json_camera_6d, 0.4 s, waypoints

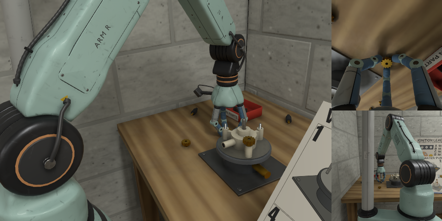R 189 58 791, 9 90 42, 84 -30 46, 29, tips 0 -21 147, 19 11 147, -21 12 147. Base. Camera 421, -9 -90 -42
{"arm": {"position": [0.189, 0.058, 0.791], "rotation": [-0.537, -0.307, 0.785, 0.838, -0.300, 0.456], "gripper": 0.029, "thumb": [0.000, -0.021, 0.147], "index": [0.019, 0.011, 0.147], "middle": [-0.021, 0.012, 0.147]}, "base": [0.000, 0.000, 0.000]}

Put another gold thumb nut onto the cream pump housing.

{"arm": {"position": [0.190, 0.057, 0.791], "rotation": [-0.537, -0.308, 0.785, 0.838, -0.300, 0.456], "gripper": 0.006, "thumb": [0.000, -0.006, 0.141], "index": [0.001, 0.001, 0.139], "middle": [-0.004, 0.002, 0.139]}, "base": [0.000, 0.000, 0.000]}
